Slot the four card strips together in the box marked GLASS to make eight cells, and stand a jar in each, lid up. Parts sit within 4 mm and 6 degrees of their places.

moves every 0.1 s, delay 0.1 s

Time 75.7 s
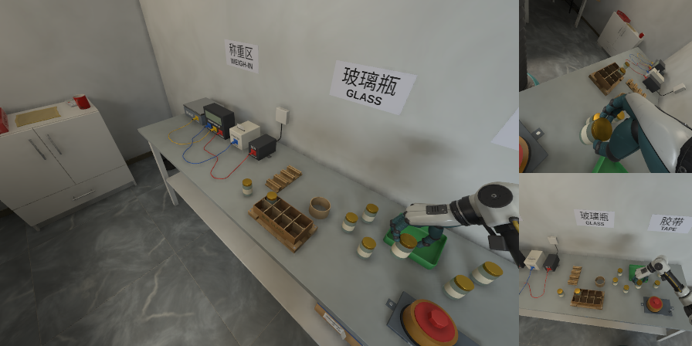C540 R602633333500600500414500550037t515519624i524571625m507571625r490541557l478541551e611605249

R439498524500497500500
R438498524501497500500
R439498524501498500500
R439498523500498500500
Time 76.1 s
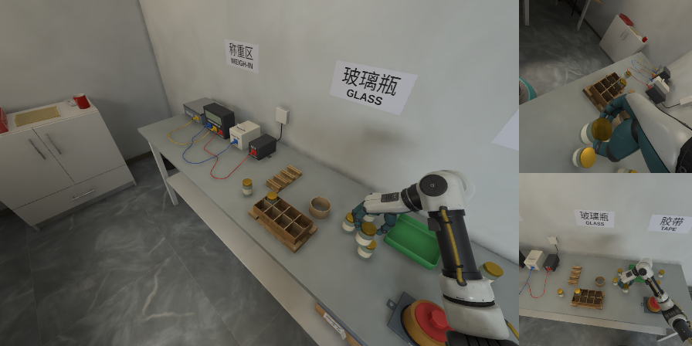C540 R576632345500600500412500547037t515519624i524571625m507571625r490542556l478541551e583620269

R439498523500498500500
R439498524500497500500
R439499524500497500500
R442503522
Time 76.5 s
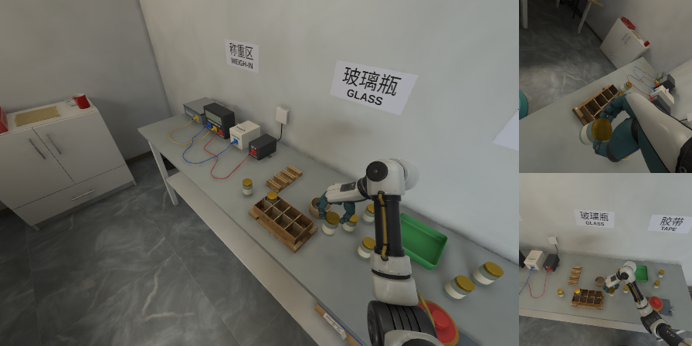C540 R555632353500600500410500544037t515519624i524571625m507571625r490542556l478541551e563622278

R447511520501498500500
R461518514501498499500
R480521507
R494516501
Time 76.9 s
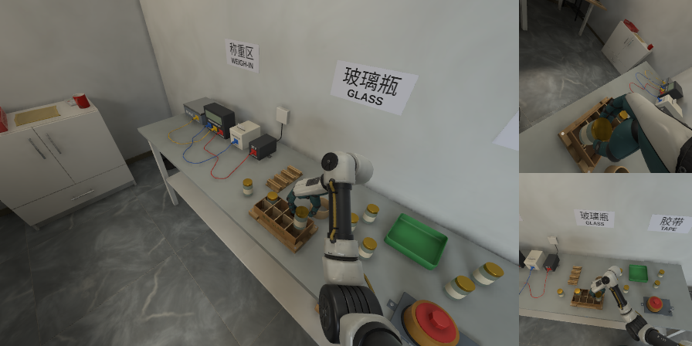C540 R535638362500600499409501541037t515519624i524571625m507571625r490542556l478541551e542619284

R500508499
hold
R499499499
hold
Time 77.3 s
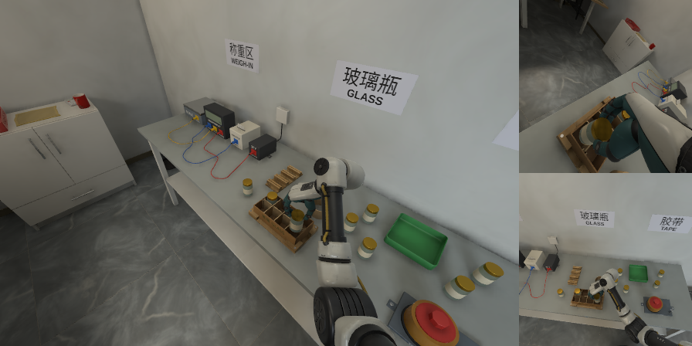C540 R534642362500600500409500541037t515519624i524571625m507571625r490542556l478541551e542620283

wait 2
R499502500
R499507500
R498509500
R498508500
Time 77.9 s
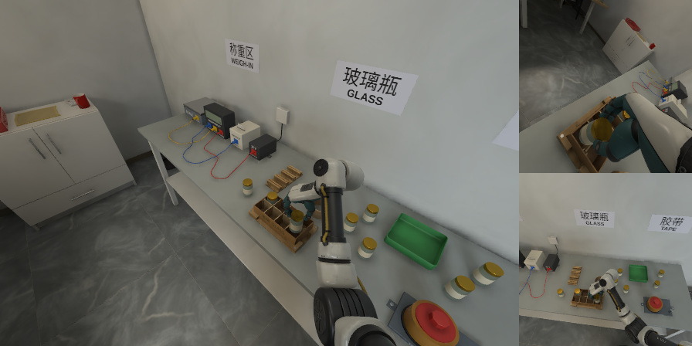C540 R534644362500600500409500541037t515519624i524571625m507571625r490542556l478541551e542620283

R499509499
R499512499
R499516499
R499519499
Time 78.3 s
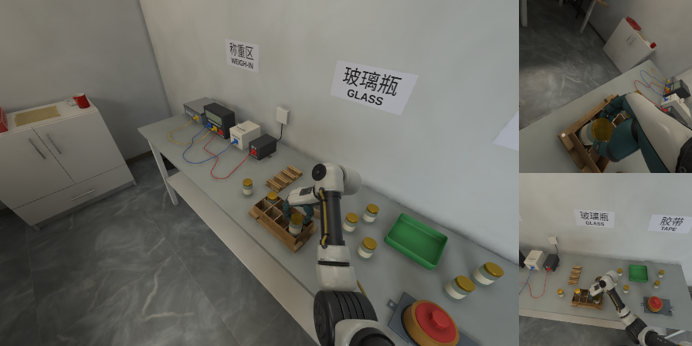C540 R534649362500600500409500541037t515519624i524571625m507571625r490542556l478541551e542621281

R499520499
R499519499
R499515499
R500510499
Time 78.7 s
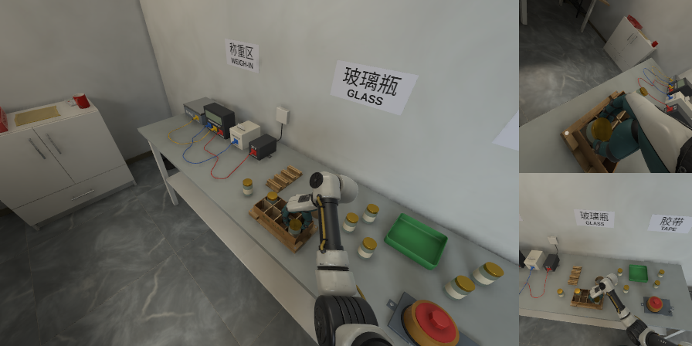C540 R534656362500600500409500541037t515519624i524571625m507571625r490542556l478541551e542622280

hold
R499500499501500500500
hold
hold
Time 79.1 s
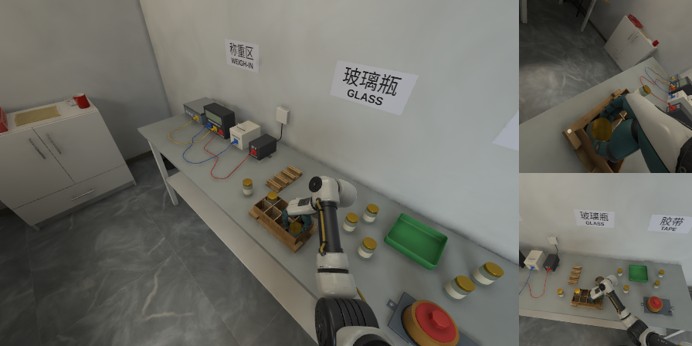C540 R534659362500600500409500541037t515519624i524571625m507571625r490542556l478541551e542623279

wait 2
R499499499t501509499i499495499m500495499
Rt501500500i500499500m500499500
Rt500498500i500502500m500502500
R499497499t500496500i500504500m500504500
R500488499t500491500i500512500m500513500r500499502l500499502
R503477499t500490500i500512500m500513500r501497503l501497503
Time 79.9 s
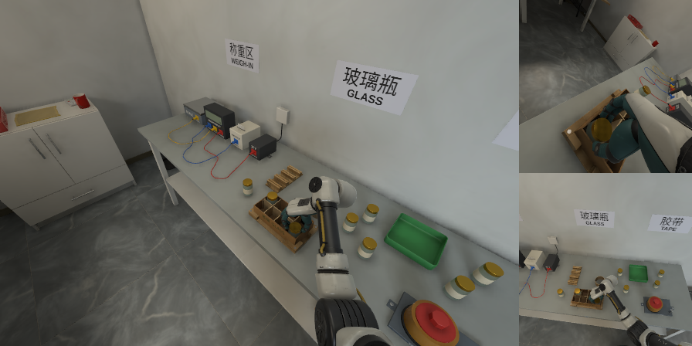C540 R534659362500600500409500541044t515515624i524575625m507574626r490542556l478541551e542623279

R517469495500502500500t500495500i500508500r500499506l500498505
R535469490500503500500m500503500r500500504
R552478486500504500500r500500503l500500502
R559490484499503500500r500500502l501500502
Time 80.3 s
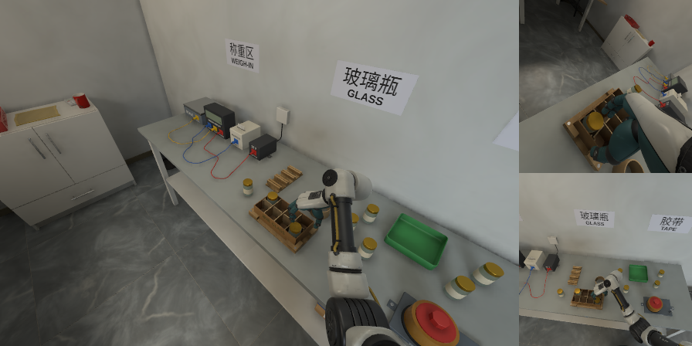C540 R546647359500600501410500544062t515508624i524585626m507585626r490540562l478539556e552624278

R562497483499503500500r500500502
R563498483500504500500r500500502l501500502
R563498483500504500500r500500502
R562499483500504500500r500500502l500500502
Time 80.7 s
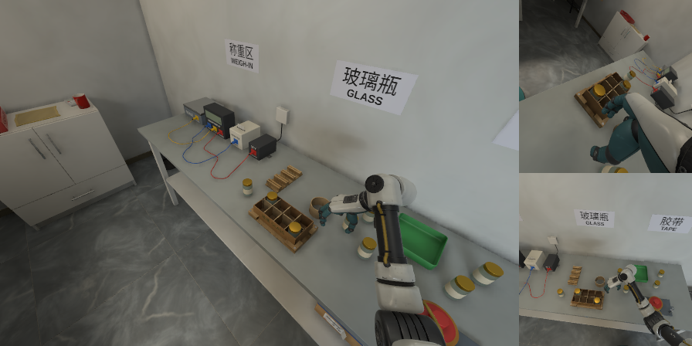C540 R568647354500600500412500548062t515508624i524585626m507585626r490540564l479539558e569624273

R559501484500503500500
R553504485500503500500
R537508489
R519510494
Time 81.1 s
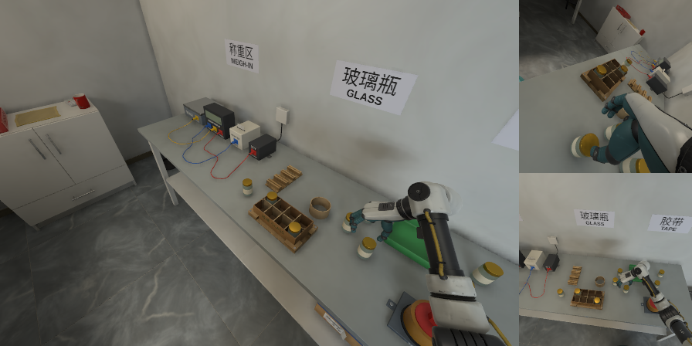C540 R590648348500600500414500552062t515508624i524585626m507585626r490540566l479539560e588619265

R506508498500501500500
hold
hold
hold
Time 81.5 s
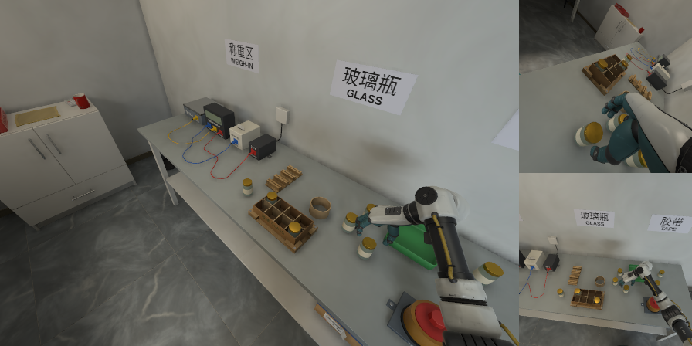C540 R593651347500600500415500553062t515508624i524585626m507585626r490540566l479539560e592618263

R499505499t500505500i500495500m500495500
R498511499
R498516499t500505500i500495500m500494500
R498515499t500504500i500495500m500494500
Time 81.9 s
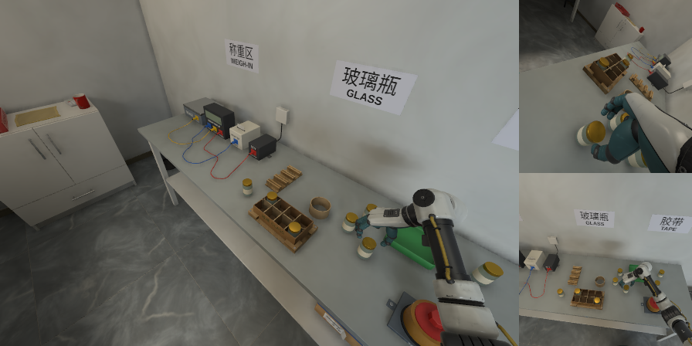C540 R593655347500600500415500553053t515512624i524580626m507581626r490540566l479539560e591618263

R499513499t500504500i500495500m500494500
R499509499500500499500t500504500i500494500m500494500
R499504499t500504500i500494500m500494500
Rt500504500i500494500m500494500
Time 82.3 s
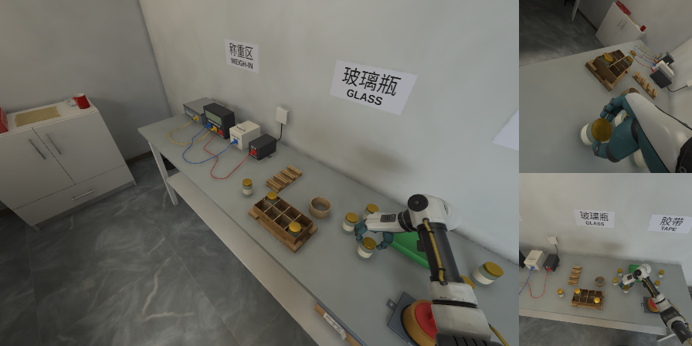C540 R593660347500600500415500553041t515517624i524573626m507573626r490540566l479539560e589620263

Rt500499500i500497500m500499500
Rt500506499i499497499m500497498r500500499l500500499
Rt501514498i499495499m499494498r500500497l501500497
Rt501520496i499493498m499492497
Rt501518496i499492498r500500497l501501497
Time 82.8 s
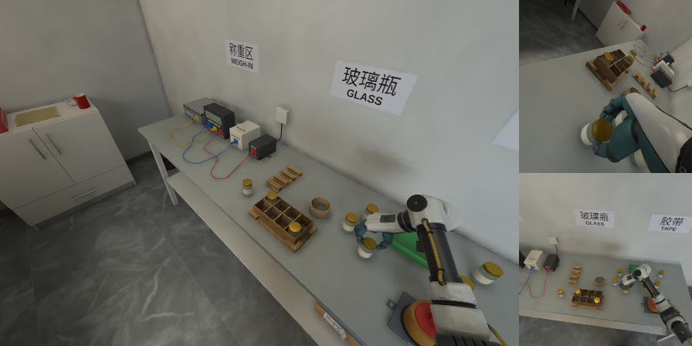C540 R593660347500600500415500553038t515518624i524571625m506571625r490540564l479539558e589620263

R499496499t501518496i499490498m500490497r500500497l501501497
R499487499r500500497
R499473499r500500497l500500498
R499455500
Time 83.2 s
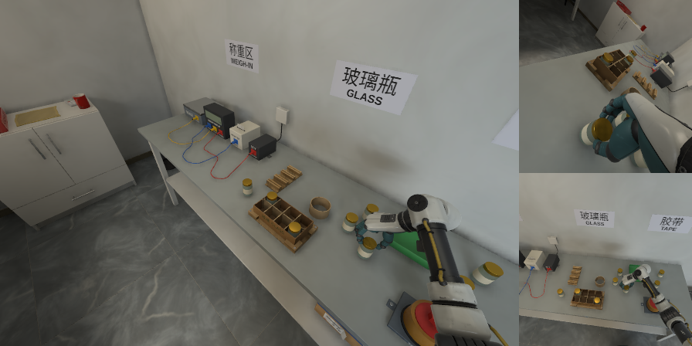C540 R593658347500600500415501553037t515519624i524571625m506571625r490540560l479540555e590619262

R497442501500499500500r500501497l500500498
R485442509500495500500
R470453519500491500500
R454471530500488500500m500491498r499501499l500501499
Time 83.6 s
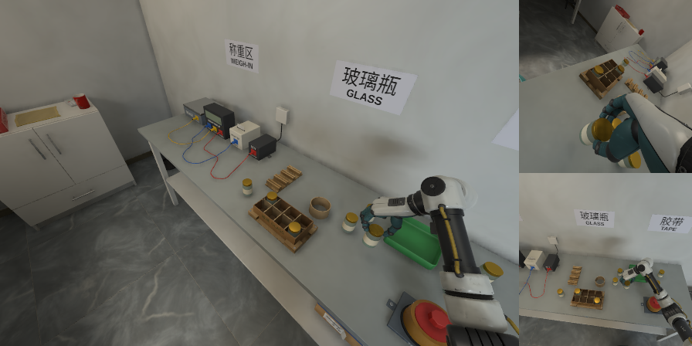C540 R591640348501600500414500551037t515519624i524571625m506570625r490541558l479540553e592615266

R445486535499487500500
R440495534499487500500
R438497530500487500500m500491497r500501499l500501499
R436498524501487500500
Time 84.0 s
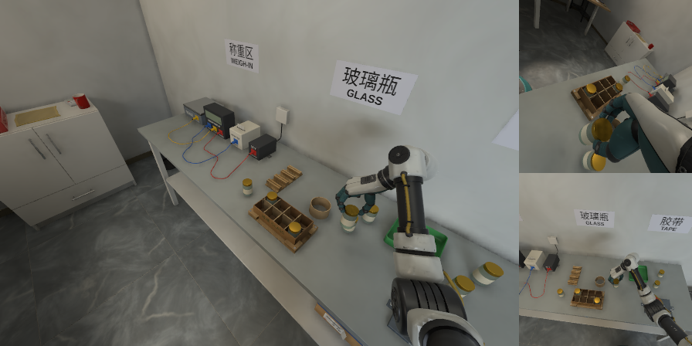C540 R572633361500600499406500535037t515519624i524571625m506571626r490541557l478541552e574612285

R434498519501487500500
R433498513501488500500
R432499509500488500500
R435506505500488500500
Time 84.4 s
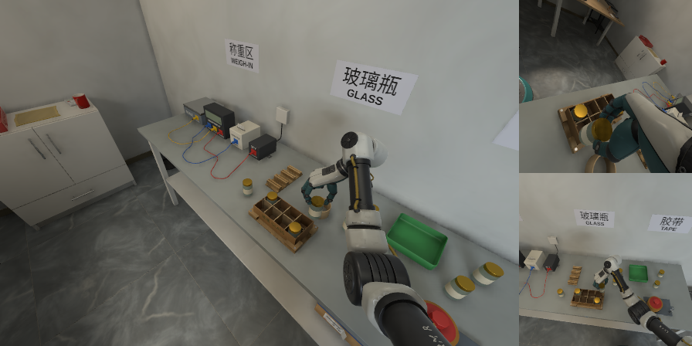C540 R544633370500600500401500517037t515519624i524571625m506570626r490542556l478541551e549605296

R442513504500488500500
R463520501501492500500
R484520500501496500500
R498515499
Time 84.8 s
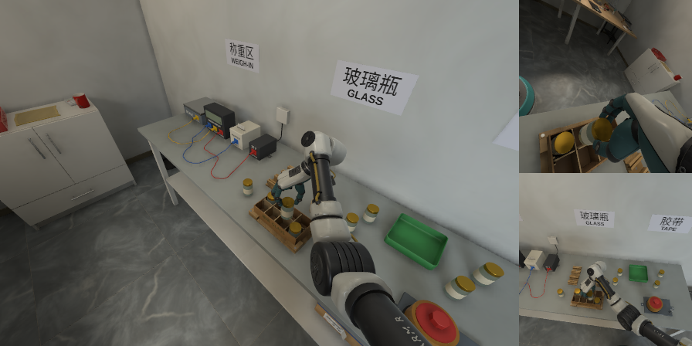C540 R525639372500600500400500503037t515519624i524571625m506570626r490542556l478541551e540603297

R500505499
hold
hold
hold
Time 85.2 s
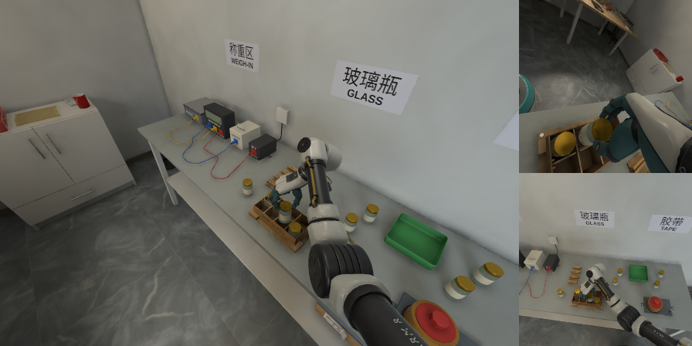C540 R525642372500600500400500502037t515519624i524571625m506570626r490542556l478541551e539603297

hold
R499502499501500500500
R499506499502500501500
R499509499
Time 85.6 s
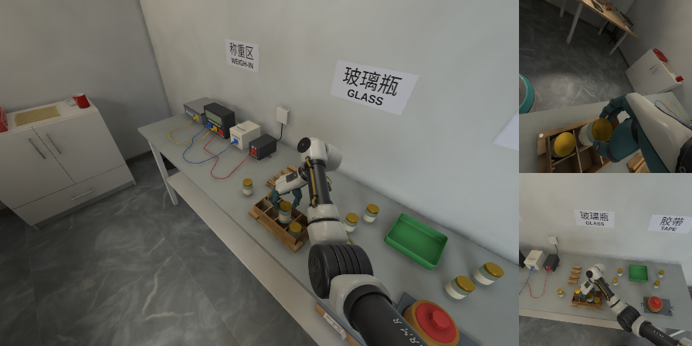C540 R525643372500600501400500502037t515519624i524571625m506570626r490542556l478541551e540604297

R499508499
R499510499
R499512499
R499516499
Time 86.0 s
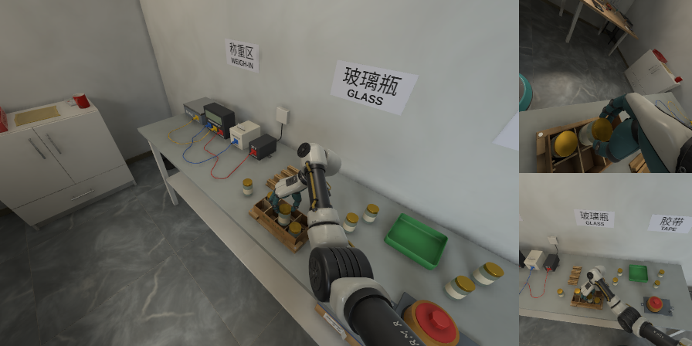C540 R525646372499600502400499502037t515519624i524571625m506570626r490542556l478541551e540605296

R499519498
R499520499
R499518499
R499514499
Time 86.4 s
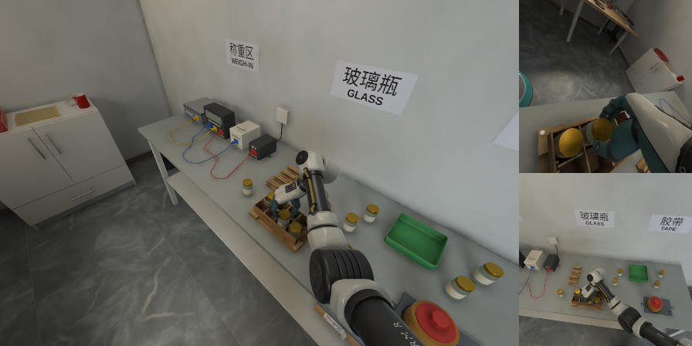C540 R525655372499600501400499502037t515519624i524571625m506570626r490542556l478541551e540605296

R499510499
R499505499
hold
hold
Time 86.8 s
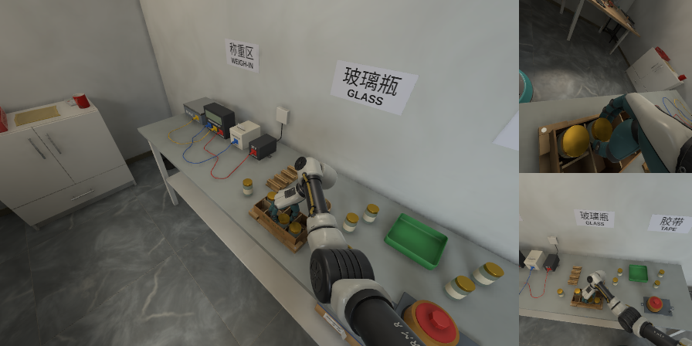C540 R525659372499600502400499502037t515519624i524571625m506570626r490542556l478541551e540605296

hold
R499499498t500509499i499495499m500495499
Rt500501500i500499500m500499500
R499499499t500498500i500502500m500502500
R499497499t500496500i500505500m500504500
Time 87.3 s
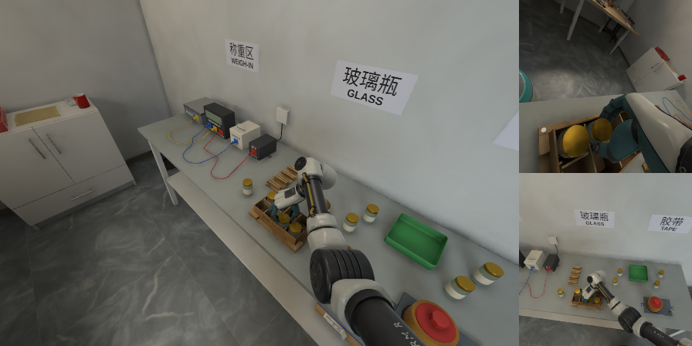C540 R525659372499600502400499503040t515517624i524572626m506572626r490542556l478541551e540605296

R500488499t500491500i500512500m500513500r500499502l500499501
R502478497500501500500t500489500i500512500m500514499r500497503l501497503
R515470492500503500500t500495500m500509499r500499506l501498505
R531469485500505500500r500500504
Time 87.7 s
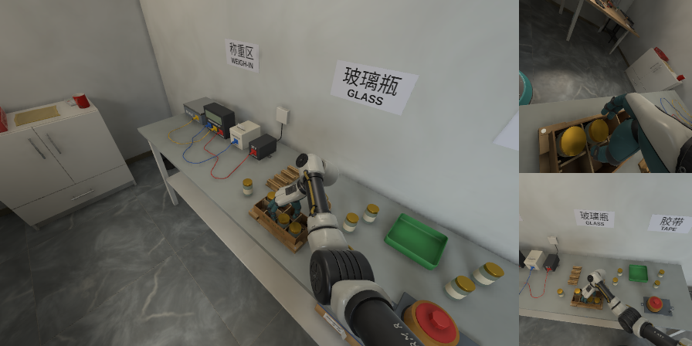C540 R525654371499600502400499503062t515508624i524584626m506584625r490540559l478539553e540606295

R547478478500507500500r500499503l500500502
R554489474500507500500t500501500r500500502l500501503
R558497472499507500500r500500502
R558498472499506500500i499500500r500500502l500500502
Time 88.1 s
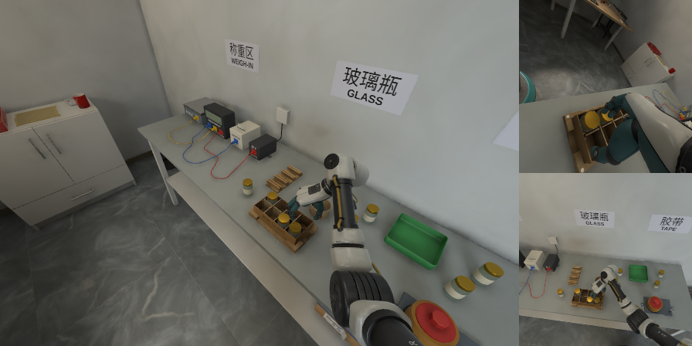C540 R544647363499600502401499512062t515508624i524585626m506585625r490540563l478539557e550615289

R558499473499507500500r500500502l500500501
R557499473499507500500r500500502
R558498472499507500500l501500501
R558498472500507500500
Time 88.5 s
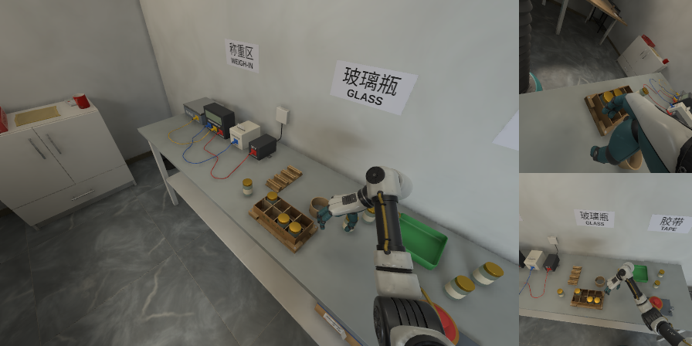C540 R570647351499600501403499523062t515509624i523585625m506585625r490540566l478540559e574620275

R558498473500507500500
R558499472499507500500
R558499473499506500500
R558499473500506499500
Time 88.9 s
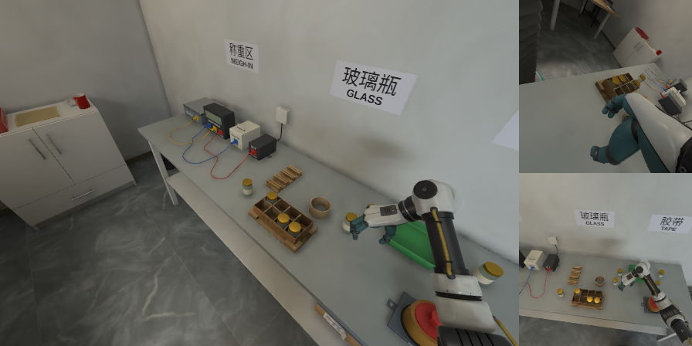C540 R590647341499600501405499531062t515509624i523585625m506585625r490540566l479539559e590618265

R558498473500507499500
R557498472500507500500
R557498472500507500500
R558498472500507500500
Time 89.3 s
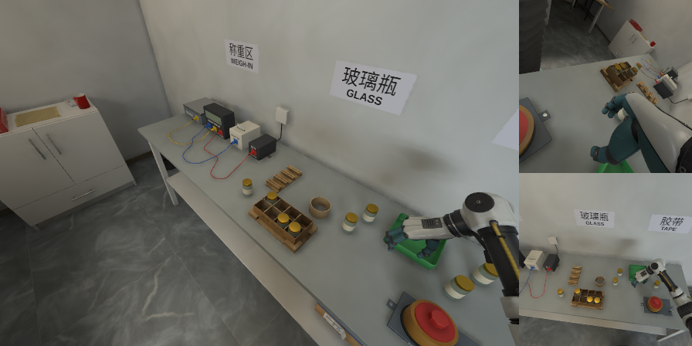C540 R613647331500600501408499539062t515509624i523585625m506585625r490540566l479539559e607608252

R558498473499507499500
R558499473499507499500
R554501475500506500500
R549503476500506500500
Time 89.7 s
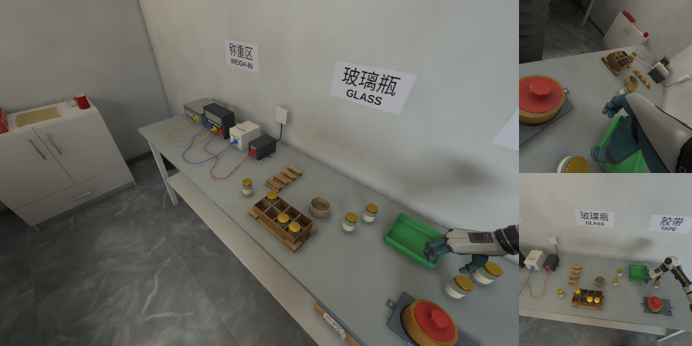C540 R639647319500600500413500549062t515509624i523585625m506585625r490540566l479539559e618596244

R533508483
R516511491500502499500
R503508497500501499500
hold
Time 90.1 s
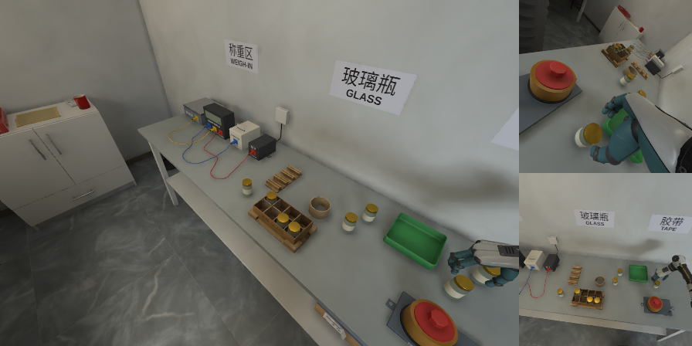C540 R648651315500600500415500552062t515509624i523585625m506585625r490540566l479539559e618595246

hold
hold
hold
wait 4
R498505499t500505500i500495500m500495500
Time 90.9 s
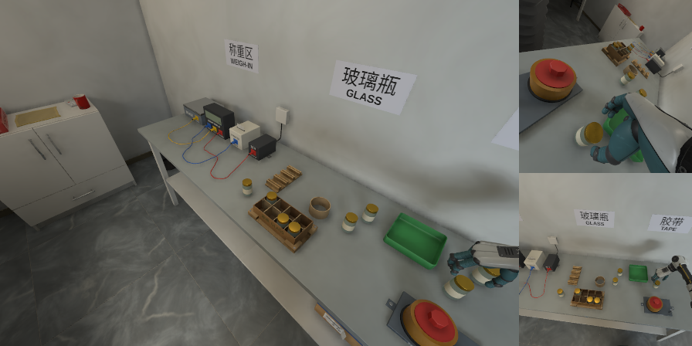C540 R648651315500600500415500552062t515509624i523585625m506585625r490540566l479539559e618595246

R498511499
R498515499t500505500m500495500
R499515499t500504500i500495500m500495500
R498513499t500504500i500495500m500495500
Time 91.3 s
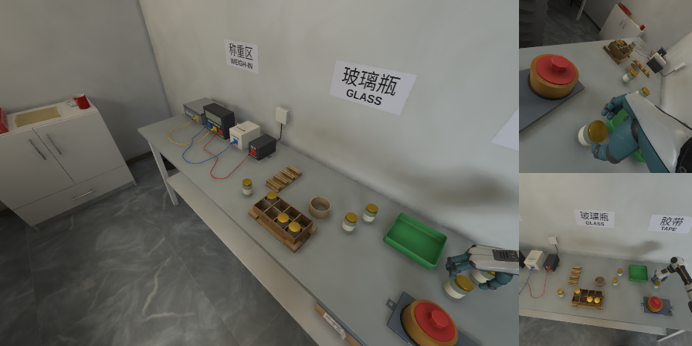C540 R648656315500600500415500552052t515514624i523580626m506580625r490540566l479539559e617596247

R498509499t500504500i500495500m500495500
R498504499t500504500i500495500m500495500
R498500499500500500500t500504500i500495500m500495500
Rt500504500i500495500m500495500
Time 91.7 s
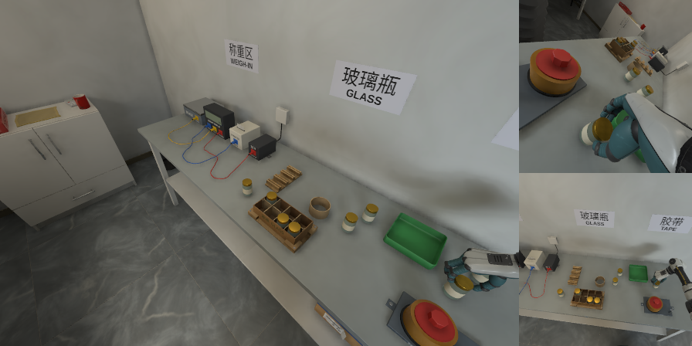C540 R648660315500600500415500552041t515518624i523574626m506574625r490540566l479539559e615598249

Rt500501500i500499500m501500500
Rt500508499i500497499m500498499r500500499l500500499
Rt501515497i500494498m500495498r500500497l500500497
Rt501518496i499492498m499492497
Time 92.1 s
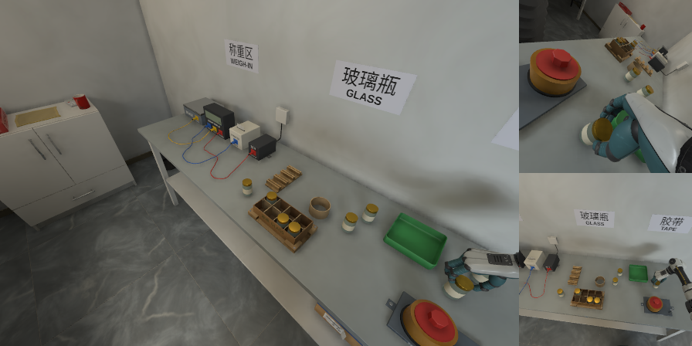C540 R648660315500600500415500552039t515518624i524572625m507572625r490540565l479539559e615598249

R499496499r500500497l501500497
R499487499t502517497i499490499m500491498r500500497
R499474499i499490498r500500497l501501498
R499457498r500500497l500500498
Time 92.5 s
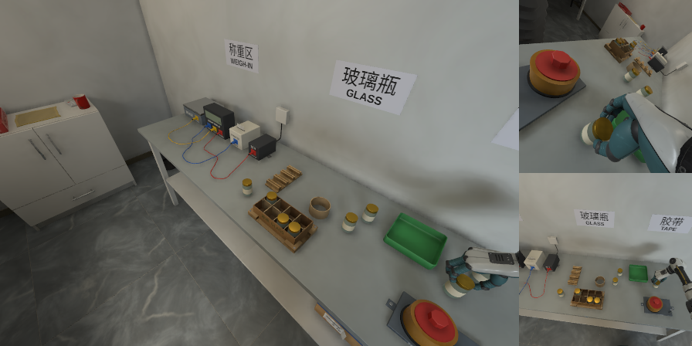C540 R648658315500600500415500552037t515520624i524572626m506572625r490540561l479540555e615598249

R496446499
R487443505500501500500r500501497l500500498
R474450512
R458466520500502500500
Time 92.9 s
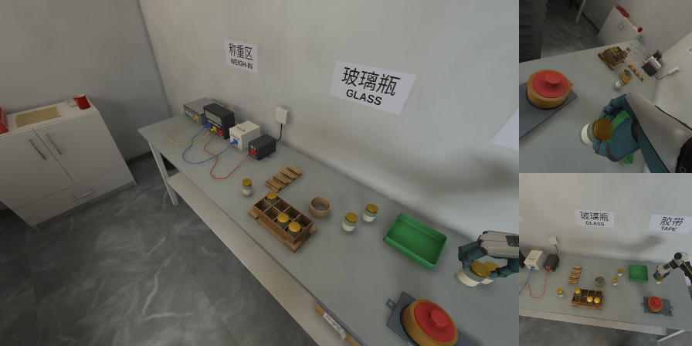C540 R644636317500600500415500553037t515519624i524571625m507571625r491540558l479540553e622588241

R447484526t502518496i499492498r499501499l500501499
R442495529500502501500
R441498531500502501500
R442498531500502500500r500501499l500501499
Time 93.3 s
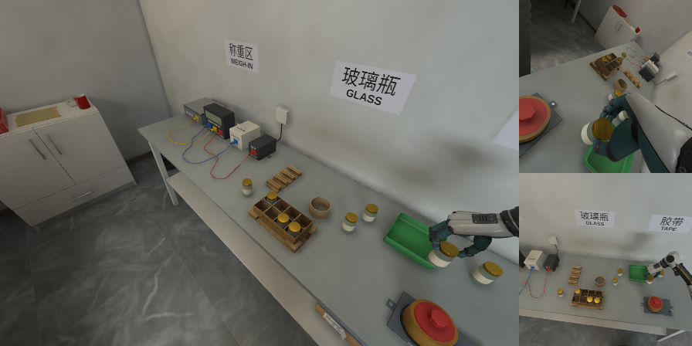C540 R625633327500600500416500555037t516519624i524572625m507571625r490541557l478541552e620592242

R442498530501502500500
R441498530501502500500
R441498530500502500500
R441498530500502500500
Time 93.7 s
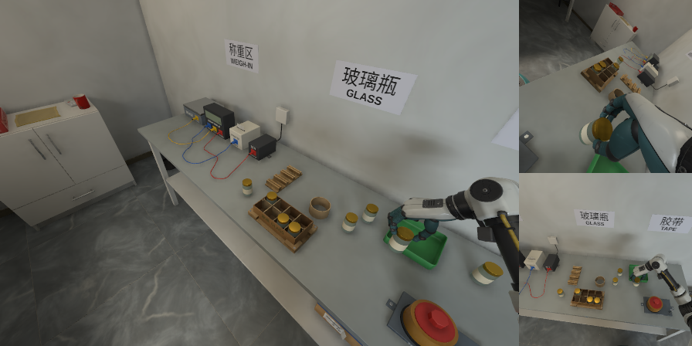C540 R600633341500600500418500557037t516519624i524572625m507571625r490542556l478542551e605609256

R441498530500502500500
R441498530501502500500
R442498530501502500500
R442498529500502500500
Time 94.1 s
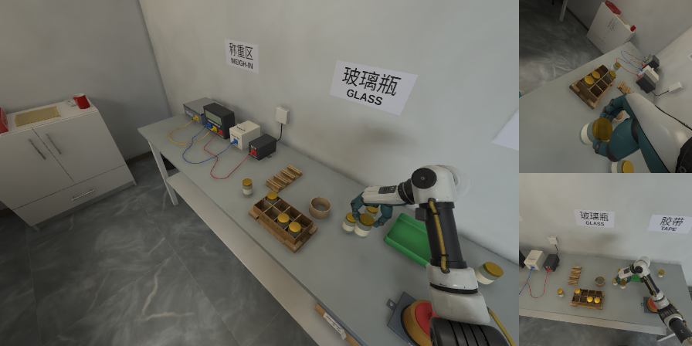C540 R578633353500600500420500560037t516519624i524572625m507571625r490542556l478542551e582619271

R442498529500502500500
R442498529
R443500529501502500500
R446507527
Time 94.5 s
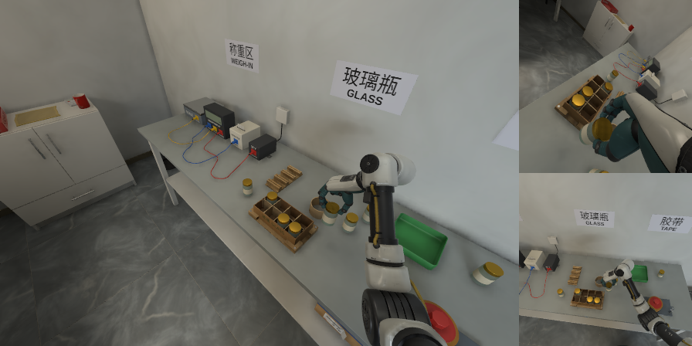C540 R558633363499600500421500561037t516519624i524572625m507571625r490542556l478542551e564619281

R453515523500502499500
R471520514
R488519505
R499512499
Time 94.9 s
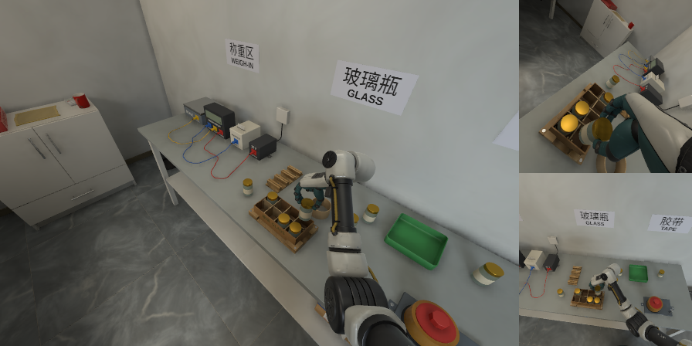C540 R543639371500600499422501563037t516519624i524572625m507571625r490542556l478542551e548616287

R500504498
hold
hold
R499503499502500499500
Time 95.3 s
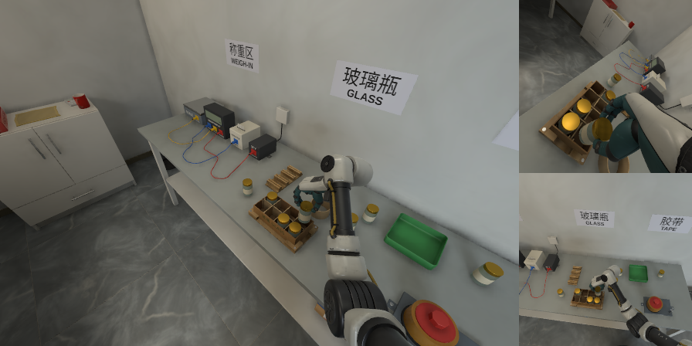C540 R543642371500600500422500563037t516519624i524572625m507571625r490542556l478542551e547618286

R499507498503500499500
R499509498503500499500
R499508499
R499510499
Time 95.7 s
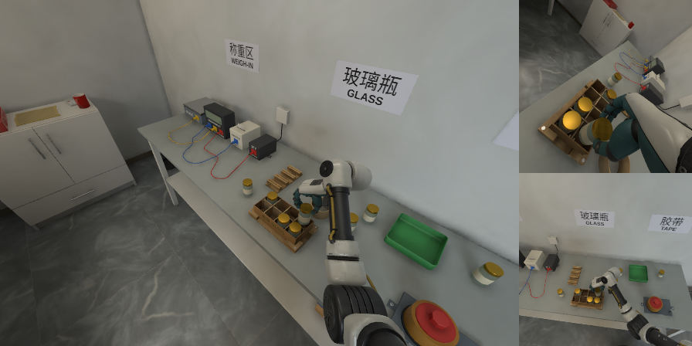C540 R543645371501600503422499563037t516519624i524572625m507571625r490542556l478542551e546619284

R499512499
R499516499
R499519499
R499520499
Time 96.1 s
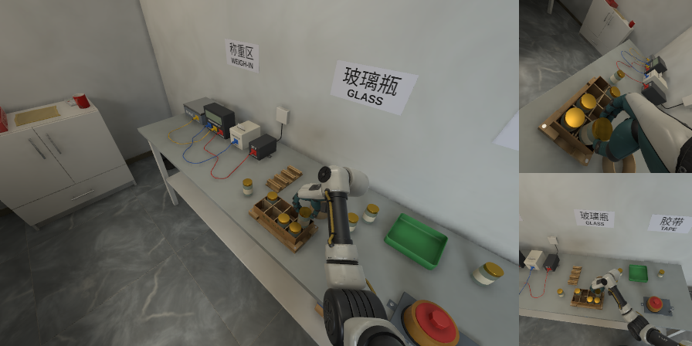C540 R543652371501600503422499563037t516519624i524572625m507571625r490542556l478542551e546621282

R500519499
R500514499
R499510499
R499504499
